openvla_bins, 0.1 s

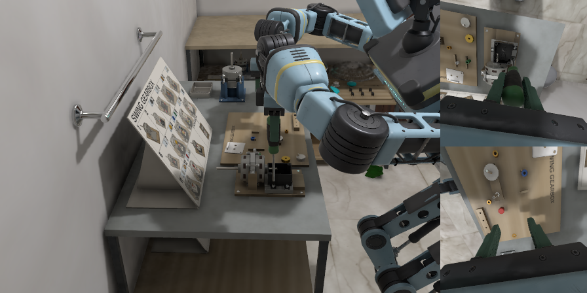R 154 -165 1436, 4 86 51, -100 -1 8, 52. L 134 -34 1093, 4 86 51, -15 51 -85, 32. Base. Camera 721, -3 -86 -51

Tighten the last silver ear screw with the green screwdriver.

128 128 128 128 128 128 120 128 125 126 129 130 129 0 128 128 128
